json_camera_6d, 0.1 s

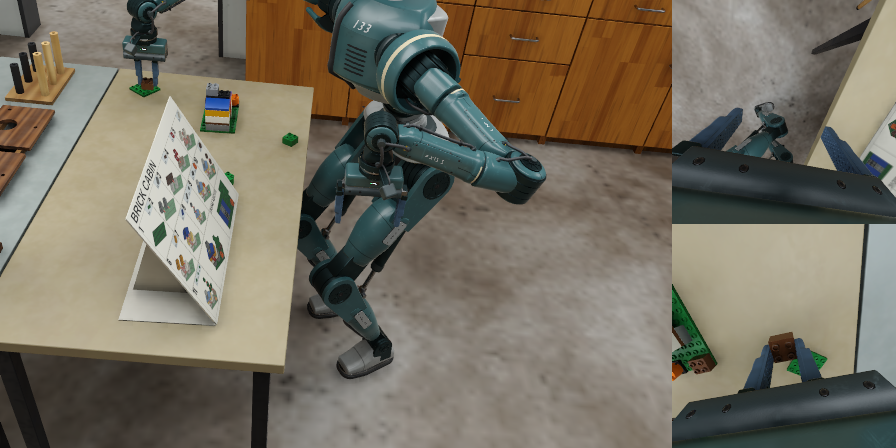R -525 -401 1890, -11 76 64, -99 -7 -9, 30. L 65 -12 1388, -9 76 64, -100 -6 -6, 110. Base. Camera 1802, 10 -76 -64
{"right": {"position": [-0.525, -0.401, 1.890], "rotation": [0.022, 0.645, -0.764, -0.994, -0.066, -0.085], "gripper": 0.030}, "left": {"position": [0.065, -0.012, 1.388], "rotation": [0.008, 0.648, -0.762, -0.996, -0.062, -0.063], "gripper": 0.110}, "base": [0.000, 0.000, 0.000]}

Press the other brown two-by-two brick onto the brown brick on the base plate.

{"right": {"position": [-0.468, -0.409, 1.896], "rotation": [0.023, 0.646, -0.763, -0.995, -0.059, -0.080], "gripper": 0.021}, "left": {"position": [0.065, -0.012, 1.388], "rotation": [0.008, 0.647, -0.762, -0.996, -0.062, -0.063], "gripper": 0.110}, "base": [0.000, 0.000, 0.000]}
